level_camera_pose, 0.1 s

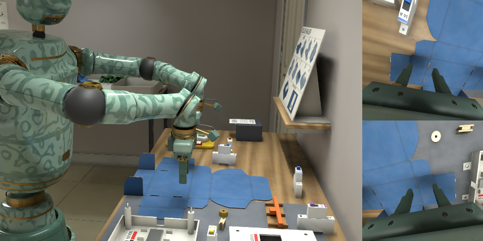R 11 440 1079, 0 99 11, -11 11 -99, 50. L 45 440 1363, -2 99 -11, -11 -11 -99, 50. Base. Camera 533, 0 25 97, 100 -1 0
R503610520500599511489511401050 L511610591498599489489489401050 B500500500

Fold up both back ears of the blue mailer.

R509616517501599510489510401050 L518616592500600491489491401050
